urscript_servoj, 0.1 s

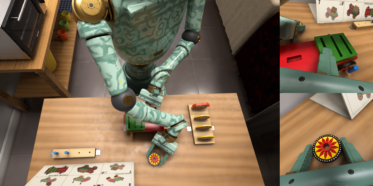R joints 58 13 -99 54 58 -110 169, 526 -276 17, 30 -76 -58, -93 -36 0, 63. L joints 22 0 -72 88 7 -40 33, 337 -215 89, 44 -76 -49, -87 -50 0, 0. Torso joints 379. Base. Camera 523 -376 885, -34 25 -91, 56 83 1
servoj([1.0079, 0.2247, -1.7204, 0.9394, 1.0048, -1.9279, 2.9556]) # right
rq_move(109) # right
servoj([0.3849, 0.0039, -1.2603, 1.5379, 0.1273, -0.6959, 0.5693]) # left
rq_move(255) # left
set_torso([0.379])
set_base([0.000, 0.000, 0.0000])

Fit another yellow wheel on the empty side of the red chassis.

servoj([1.0088, 0.2246, -1.7204, 0.9381, 1.0046, -1.9256, 2.9535]) # right
rq_move(132) # right
servoj([0.3881, 0.0006, -1.2638, 1.5207, 0.1384, -0.7063, 0.5691]) # left
set_base([0.000, 0.000, 0.0006])
